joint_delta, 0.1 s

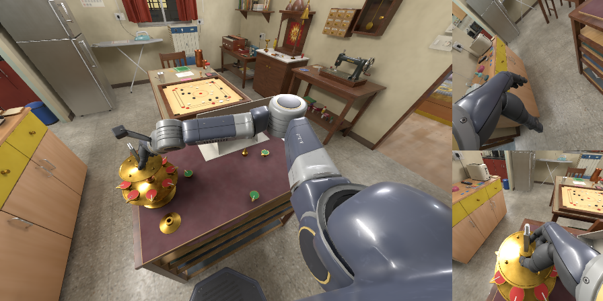R joints 19 94 -93 92 58 -50 100, 546 95 1043, 1 56 -83, 100 -1 1, 18, tips 14 25 124, 14 69 126, 7 45 63, -10 43 56, -22 42 51. L joints 88 60 -52 84 63 -83 -18, 429 556 983, 0 0 -100, -100 -9 0, 96, tips 15 12 123, 21 -106 124, 4 -106 125, -13 -107 122, -28 -104 102. Torso joints 581. Base. Head -25 45. Camera 107 -33 1445, 64 -30 -71, -42 -91 0

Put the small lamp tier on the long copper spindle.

R499499501499501498499503t500497500i500503500m500500500r500499500l501499501 L500501500500500500501500 B500500500
